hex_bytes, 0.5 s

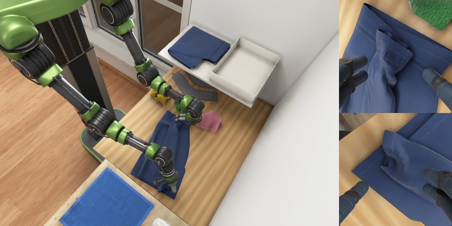R 56 1180 277, 1 100 -1, -48 1 88, 73, tips 0 -46 146, 12 45 147, -12 44 147. L 143 1185 652, -48 86 18, 86 50 -7, 74, tips 0 46 146, 12 -45 147, -12 -45 147. Base. Camera 1241, 4 85 52, 100 -5 0

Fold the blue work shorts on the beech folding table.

8228FB76A8B08037B937F8007E580180081A8028008198016FE7397E74227378D237E80081C8018007ED8028007ED802800800800
